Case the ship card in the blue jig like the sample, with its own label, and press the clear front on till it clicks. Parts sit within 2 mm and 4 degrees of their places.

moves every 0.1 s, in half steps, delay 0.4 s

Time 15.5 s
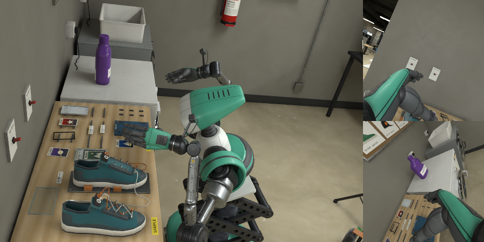C532 R520698659415536461471530591096t515488623i521606624m504606625r487607622l472604602e607731703 L491688525433528569573539556096t515512623i521394624m504394625r487393622l472396602e552763473

hold
Rm500498500
Ri498500500m500481499r500489501l500498501
Ri496500500m500456485r500458494l502476507
Ri495500500m502445462r502437467l506446496
Rm502460457r503450448l507439468
Ri498500500m502483470l505462455
Rm501496487l501489465
Rm500499494l500500486
Rm500500495r500501495l501500495
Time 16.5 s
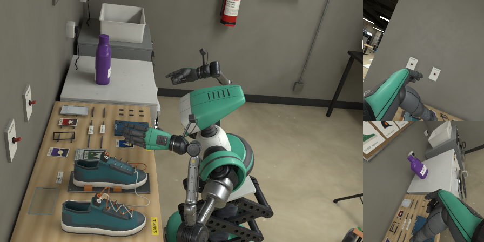C532 R520698659415536461471530591080t515488623i517606624m504560609r488562613l474576609e607731703 L491688525433528569573539556096t515512623i521394624m504394625r487393622l472396602e552763473

R502496500l501501497 L502494500
R504486500r500500498l501500499e487486514 L504484500e508486500
R506472502500500502500r500500499l500501499e483470523 L506470500500500502500e514472503
R506460502e485454525 L508456502e522462507
R506454502e491442522 L508450502e522454507
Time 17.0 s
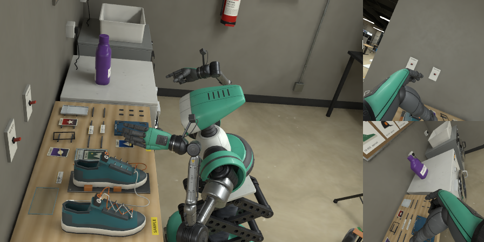C532 R520698659415536461471530591072t515488623i515605624m506544575r490540568l479538562e607731703 L491688525433528569573539556096t515512623i521394624m504394625r487393622l472396602e552763473

R502444500e491432520 L504442502e520444507
R502442500500500500500e475430525 L502444500500500500500e516444507
R506444500498500502500e471440527 L500452500e516452509
R516442503498500506500e485450520 L498456500e518458509
R526438505498500508500e508454510 L500456502e518456509
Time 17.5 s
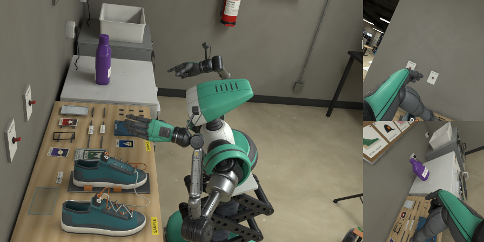C532 R522688659415535461470529591072t515488623i515606624m506544574r490540566l479539560e604722708 L493678525432527569573539556096t515512623i521394624m504394625r487393622l472396602e555755474

R534434505500500508500e518456507 L502454500e518456509
R532438505500500508500e520458505 L500458500e518458509
R530438505498500508500e522458505 L498460500e516458508
R528438507498500508500e522458503 L498458500e514458508
R528442507498500506500e520460505 L498460500e516458508
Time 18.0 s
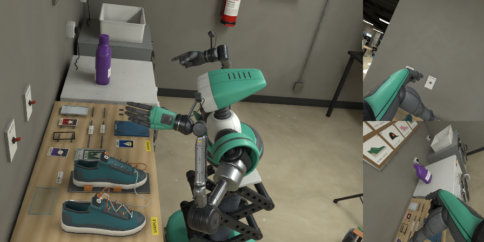C532 R525672660414531460469529590072t515488623i515606624m506544574r490540566l479539560e601707713 L493665525433527569573539556096t515512623i521394624m504394625r487393622l472396602e559742476

R530440505500500506500e520458505 L498458500e514456508
R530442505500500506500e518458502 L498458500e512456508
R528444505500500506500e518462502 L498460500e512458508
R524446505498500506500e516464504 L498462500e512460508
R522448503498500506500e516464504 L498462500e512460508
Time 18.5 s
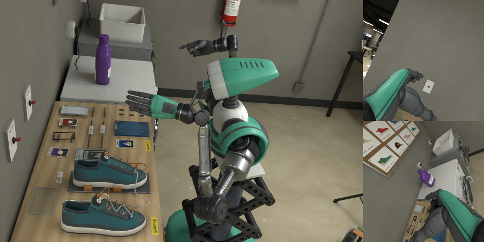C532 R533656661412525460467528590072t515488623i515606624m506544574r490540566l479539560e606696714 L493654525432527569573539556096t515512623i521394624m504394625r487393622l472396602e563731478

R524448505498500506500e516464504 L498460500e510458508
R524450505500500506500e514464504 L496464500500500498500e510460510
R520456503500500506500e512466504 L496470500e514464510
R512472502e508476504 L496482500e512476508
R504486500 Le504490506
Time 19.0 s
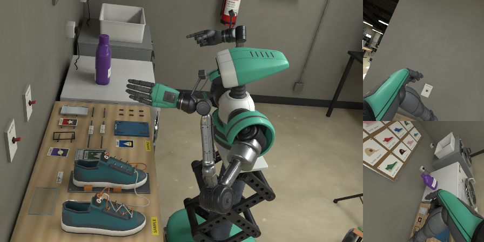C532 R540642662411520460466527590072t515488623i515606624m506544574r490540566l479539560e611686715 L492644525432527569573539556096t515512623i521394624m504394625r487393622l472396602e566720480

R500496500 L496500500
hold
hold
hold
L504496500
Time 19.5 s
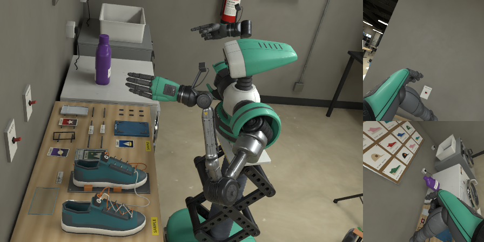C532 R543634663410517460465526590072t515488623i515606624m506544574r490540566l479539560e613679716 L492639525433528569573539556096t515512623i521394624m504394625r487393622l472396602e569713482

R500498498498500500500
R490498494496494498500
R480496486490488496500
R467496477482480492500e482486506
R457496471474474489500e478488507
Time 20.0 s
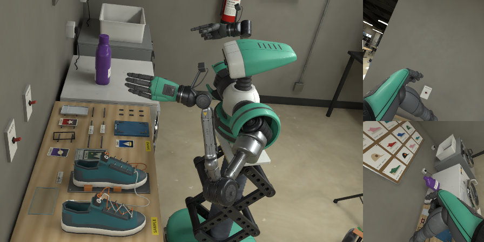C532 R543634663410517460465526590072t515488623i515606624m506544574r490540566l479539560e613679715 L491639525433528569573539556096t515512623i521394624m504394625r487393622l472396602e569713482

R447494463466470487500e470484509
R435494456456466483500e462484511
R423492452447464477500e454482513
R411494450437464470500e442484515
R399498452427466466500e434488512
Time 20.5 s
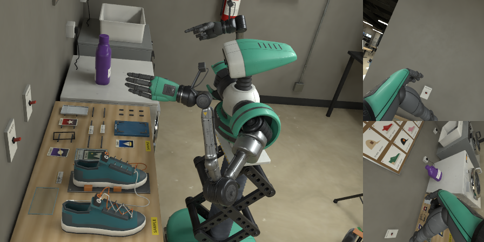C532 R537634658417516447456539581072t515488623i515606624m506544574r490540566l479539560e610677717 L491639525433528569573539556096t515512623i521394624m504394625r487393622l472396602e569713482

R385504457417470460500e430494510
R369512467407478454500e426498506
R351524476401488446500e420504504
R334542490397498441500
R322562502393508437500
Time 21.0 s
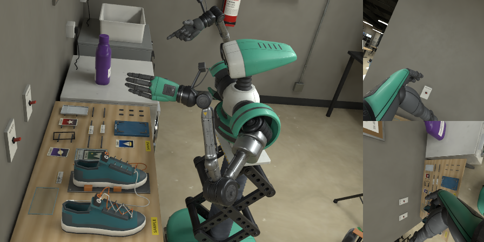C532 R515632643441494419453583528072t515488623i515606624m506544574r490540566l479539560e596672720 L491639525433528569573539556096t515512623i521394624m504394625r487393622l472396602e569713482

R318580514392518433500
R319596522392526433500
R329606528392532435500
R341612530389536437500
R357610531387538441500
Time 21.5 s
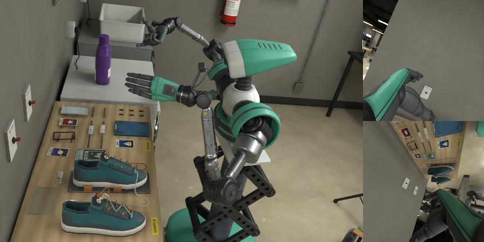C532 R474640641431458441497583444072t515488623i515606624m506544574r490540566l479539560e575675720 L491639525433528569573539556096t515512623i521394624m504394625r487393622l472396602e569713482

R375602531383540445500
R391590531379540451500e433586446
R409574534375540461500e439584439
R429552538371540471500e446582431
R447540545368542479500e452580425
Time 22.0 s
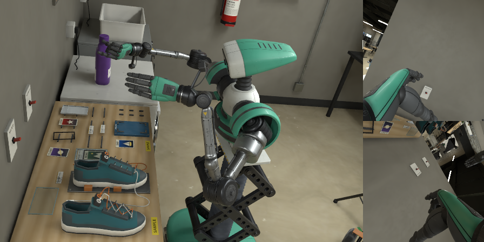C532 R432667651403477502498499400072t515488623i515606624m506544574r490540566l479539560e554690714 L491639525433528569573539556096t515512623i521394624m504394625r487393622l472396602e569713482

R461532551370542485500e458572421
R473538553374542489500e466566417
R485552554378542491500e472558417
R495568548384544491500e478552417
R503586538392544491500e484546422
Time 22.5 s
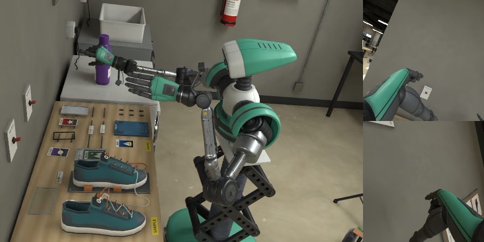C532 R413685662410530531459417462072t515488623i515606624m506544574r490540566l479539560e539711699 L491639525433528569573539556096t515512623i521394624m504394625r487393622l472396602e569713482

R509596528402544490500
R518602516412542486500
R524602507422540484500
R526596497432538484500
R526586491444534485500
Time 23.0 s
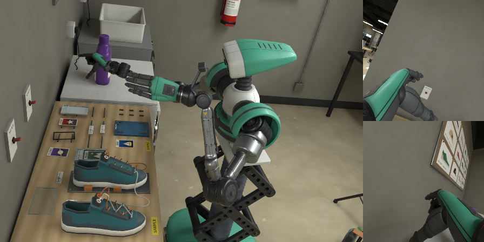C532 R411703673423562512457434562072t515488623i515606624m506544574r490540566l479539560e532725679 L491639525433528569573539556096t515512623i521394624m504394625r487393622l472396602e569713482

R526574487454528485500
R522560487466522487500
R518544488476516491500
R512526494486510494500
R506510496492506496500
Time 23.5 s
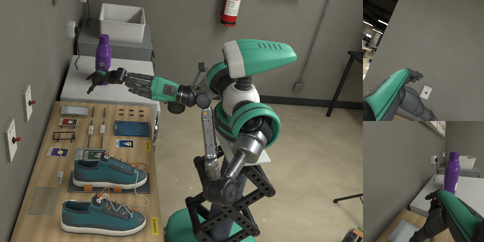C532 R417728673432573494480490597072t515488623i515606624m506544574r490540566l479539560e532732663 L491639525433528569573539556096t515512623i521394624m504394625r487393622l472396602e569713482

R500500500
R500498500500500500500
hold
Rt500501500i500499500
R498502500t500506502i500494502
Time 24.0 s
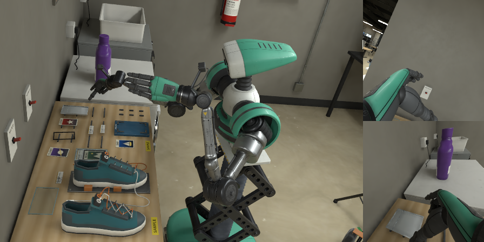C532 R421737670436576489490507599072t515488623i515606624m506544574r490540566l479539560e532734658 L491639525433528569573539556096t515512623i521394624m504394625r487393622l472396602e569713482

R496508500t500511501i500489501
R494514500t500515501i500485501
R492520500i500488500
R490524500t500501500i500499500
R488526498t501518499i501482499m500500498r500500498l500500498
R486526498t500503500i500498500m500500501r500500499l500500499
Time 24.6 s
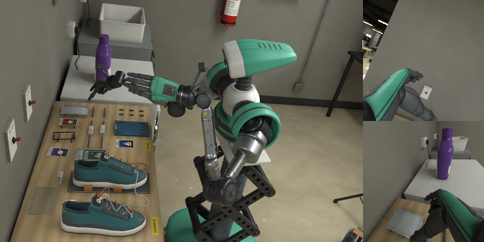C532 R420737670436576489490506599063t515494625i515599626m506544574r490540566l479539560e532734658 L491639525433528569573539556096t515512623i521394624m504394625r487393622l472396602e569713482

R486526498t500517499i500485499m500500499r500500499l500500499
R488524498t499495500i499507500m500500501r500500501l500500501
R490522498t499494500i499506500
R492516500t500491500
R494510500500498500500
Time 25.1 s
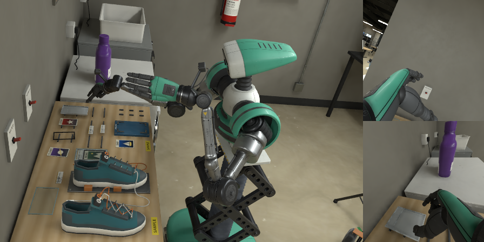C532 R417744670436576489490506599034t516512625i516579626m506544573r490540565l479539559e532733657 L491639525433528569573539556096t515512623i521394624m504394625r487393622l472396602e569713482

R498506500i500501500
R500502500
hold
hold
R486500494504502498500
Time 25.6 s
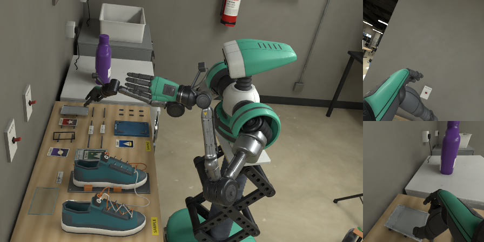C532 R415749670436576489490506599043t515507625i515586626m506544574r490540566l479539560e531733656 L491639525433528569573539556096t515512623i521394624m504394625r487393622l472396602e569713482

R468504485506502498500
R451512477508502496500
R443518473510502494500
R455520475508502494500
R474520485
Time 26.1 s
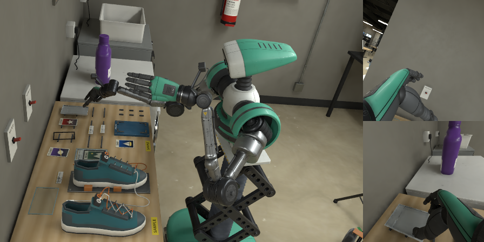C532 R413749669436576490490505599044t515506625i515587626m506544574r490540566l479539560e530732656 L491639525433528569573539556096t515512623i521394624m504394625r487393622l472396602e569713482

R490518494
R496512500
R500506500
hold
hold
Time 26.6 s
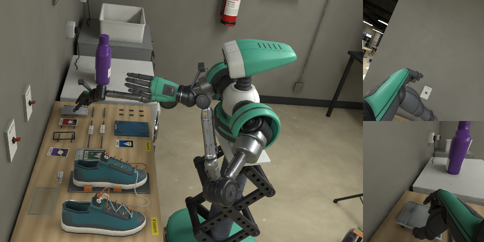C532 R402755665439579495492500600044t515506625i515587626m506544574r490540566l479539560e519717648 L491639525433528569573539556096t515512623i521394624m504394625r487393622l472396602e569713482

hold
hold
R500502502
R498504502
R498504502
R500504502
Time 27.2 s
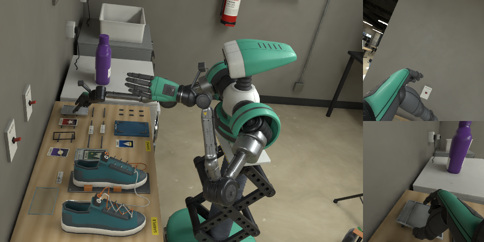C532 R402756665439579495492500600044t515506625i515587626m506544574r490540566l479539560e519716648 L491639525433528569573539556096t515512623i521394624m504394625r487393622l472396602e569713482

R500506504
R500506504
R498504502
R500506502
R500506502
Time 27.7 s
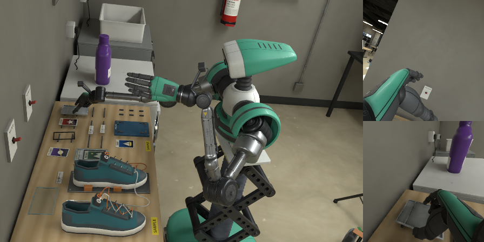C532 R402757665439579495492500600044t515506625i515587626m506544574r490540566l479539560e518715648 L491639525433528569573539556096t515512623i521394624m504394625r487393622l472396602e569713482

R500506504
R498508504
R500500500t500506500i501495500m500500499r500500499l500500499
Rt500509500i501493500m500500497r500500497l501500497
Rt500509500i501492500
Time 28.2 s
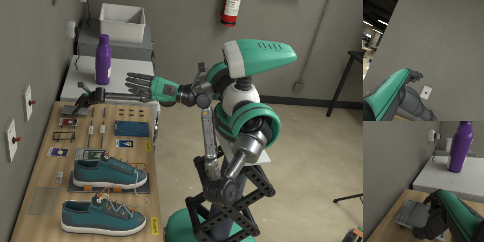C532 R401758666439579495492500600044t515506625i515587626m506544574r490540566l479539560e518714648 L491639525433528569573539556096t515512623i521394624m504394625r487393622l472396602e569713482

Rt500508500i500492500m500500497r500500497l501501497
Rt500509500i500491500m500500497r500500497l500500497
Rt500507500i500493500m500500497r500500497l500500498
R500500500t500504500i500496500m500500497r500500497l500500498
R500502500t500503500i500498500m500500497l500501498
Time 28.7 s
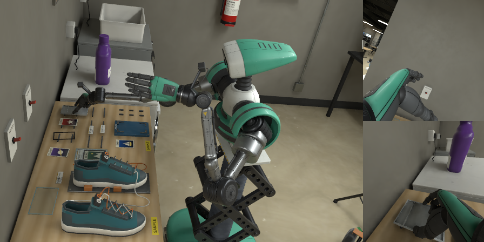C532 R401758666439579495492500600039t516510625i516584626m506544571r490540563l479539557e518714648 L491639525433528569573539556096t515512623i521394624m504394625r487393622l472396602e569713482

R500504500t500501500i500499500r499501499l500501499
Ri500500499r499502500l500501500
R500504500t499500500i500501500m500500502r500501501l500500502
Rt499499500m500500503r500500502
Rm500500503r500500502l501499502
Rm500500503r500500502l501499502
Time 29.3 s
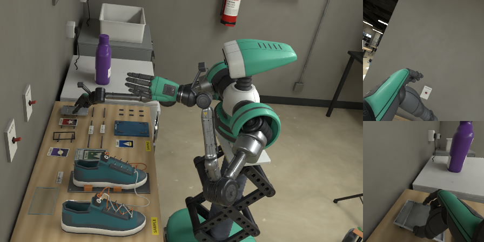C532 R401758666439579495492500600039t516509625i515584626m506544566r490540559l479540553e518714647 L491639525433528569573539556096t515512623i521394624m504394625r487393622l472396602e569713482

Rt499502500i500498500r500500502
Rt499507499i500493499m500500501r500500501l500500501
Rt499512499i500489499m500500497r500500498l500501498
Rt500513499i501487499
Rm500500497r500500497l501501498
Rm500500497r500500497l501501498
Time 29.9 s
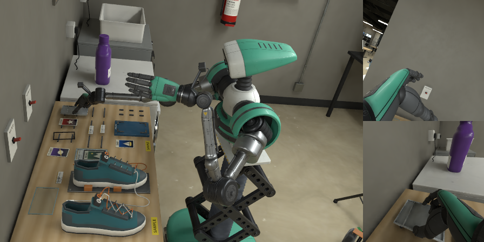C532 R401759666439579495492500600039t516510625i516584626m506544571r490541563l479539557e518714647 L491639525433528569573539556096t515512623i521394624m504394625r487393622l472396602e569713482

Ri500487499m500500497l500501498
R500502500m500500497r500501497l500500498
hold
Rm500501498l500501498
hold
Rr499501499
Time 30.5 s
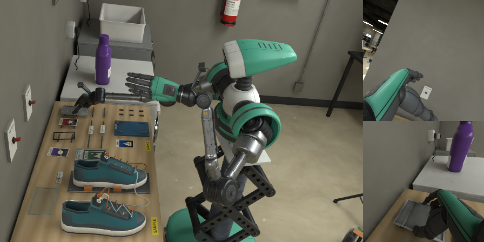C532 R401759666439579495492500600039t516510625i516584626m506544565r490541558l479541553e518714647 L491639525433528569573539556096t515512623i521394624m504394625r487393622l472396602e569713482

R500500502
R500496502
R500488504
R500476504
R504460502
R510446502
R524430505
R538418507
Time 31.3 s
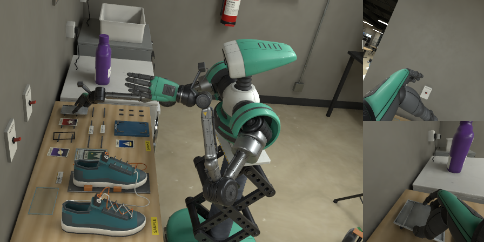C532 R401757666439579495492500600040t516509625i515584625m506545563r490542556l478542551e518714648 L491639525433528569573539556096t515512623i521394624m504394625r487393622l472396602e569713482

R552416507e527542529
R560420507e527538531
R568426510500502500500
R570430510
R562440508
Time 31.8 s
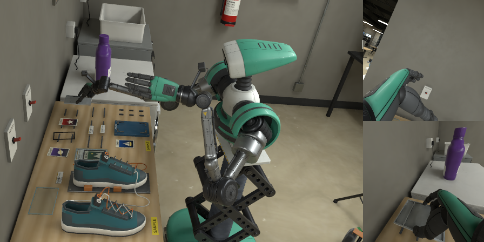C532 R407741667439579495492500600040t516509625i515584625m506545563r490542556l478542551e521721651 L491639525433528569573539556096t515512623i521394624m504394625r487393622l472396602e569713482

R550454505
R532474503
R512490502
hold
hold
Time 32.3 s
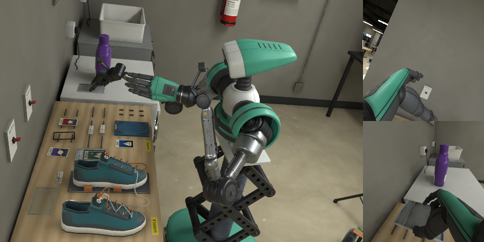C532 R424724668438579495492500600040t516509625i515584625m506545563r490542556l478542551e528729657 L491639525433528569573539556096t515512623i521394624m504394625r487393622l472396602e569713482

hold
B501505502
B503515505
B505527509
B508538512
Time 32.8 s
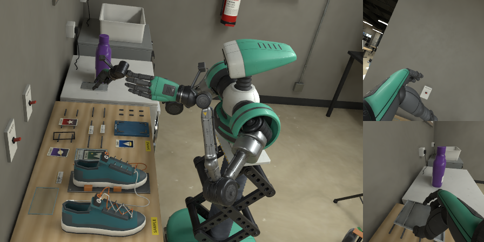C532 R426722669439579495492500600040t516509625i515584625m506545563r490542556l478542551e529730657 L491639525433528569573539556096t515512623i521394624m504394625r487393622l472396602e569713482

B509548516
B511557518
B511563521
B512566522
B512568523
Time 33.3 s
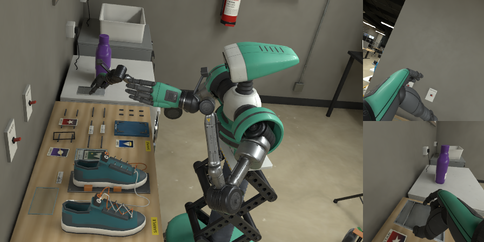C532 R424722652439579493490500599040t516509625i515584625m506545563r490542556l478542551e527730646 L493639511431528567571539558096t515512623i521394624m504394625r487393622l472396602e571713472

B513568522
B513565522
B511560520
B510554518
B508546515
